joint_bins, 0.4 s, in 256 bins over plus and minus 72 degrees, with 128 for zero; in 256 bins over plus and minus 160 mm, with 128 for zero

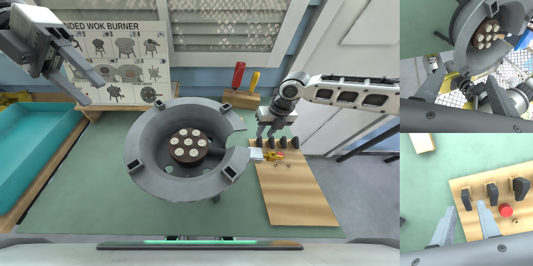R joints 87 54 -104 103 85 -75 50, 434 -252 82, 0 0 -100, -1 -100 0, 32. L joints 103 68 -87 101 141 -97 36, 349 225 334, -33 -59 -74, 0 -78 63, 62. Torso joints 417. Base. Head 0 52. Camera 115 0 495, 61 0 -79, 0 -100 0

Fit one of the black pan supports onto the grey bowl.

127 127 126 127 127 130 128 75 128 128 128 128 128 128 128 144 128 128 128 128 128 128
